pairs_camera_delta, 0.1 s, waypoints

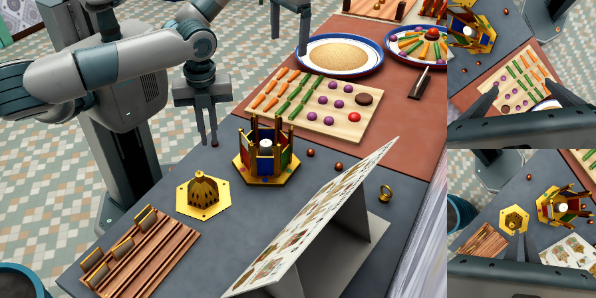R -35 -26 924, 8 74 67, 99 -10 -1, 14. L 199 -326 1159, 8 74 67, -48 -56 67, 128. Base. Camera 794, -8 -74 -67

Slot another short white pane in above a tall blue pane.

R: position x=-69 y=+64 z=-22 rotation rx=+1.4 ry=+11.5 rz=+11.1 | L: position x=+0 y=+0 z=+0 | base forward=+0 left=+0 turn_left=+0.0
